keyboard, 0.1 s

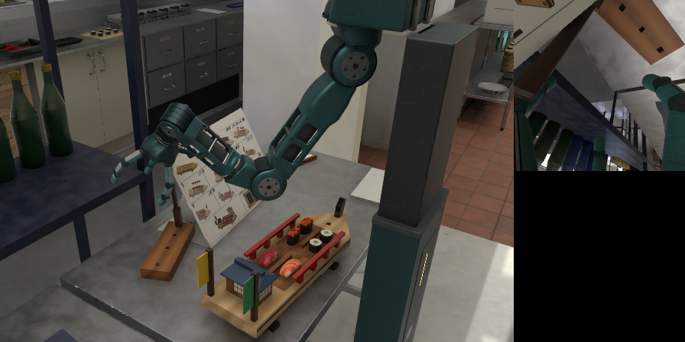R -283 612 1095, -48 87 0, -1 -1 -100, 128, tips 0 -72 153, 62 36 153, -62 36 153. Base. Camera 831, 1 46 89, 100 -2 0

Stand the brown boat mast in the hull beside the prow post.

> d8 f25 s6 i2 q3 l7
